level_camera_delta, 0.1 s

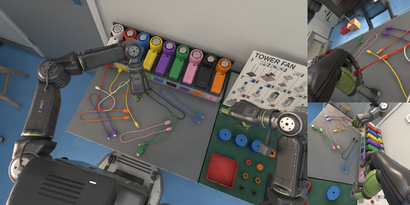R 294 730 170, 0 100 1, -80 -1 60, 26, tips 16 19 106, 16 75 108, 6 44 74, -10 40 66, -21 39 60. L -63 846 324, 10 100 -1, -10 2 99, 2, tips 18 -34 106, 18 -58 107, 7 -45 63, -11 -42 56, -22 -42 51. Base. Camera 951, 1 95 32, 100 -1 0

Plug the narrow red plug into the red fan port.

R500500500500500500499t500500500i500500500m500500499r500500500l500500500 L476491525498474500498t501491496i502509495m500501501r500500500l501501501 B500500500
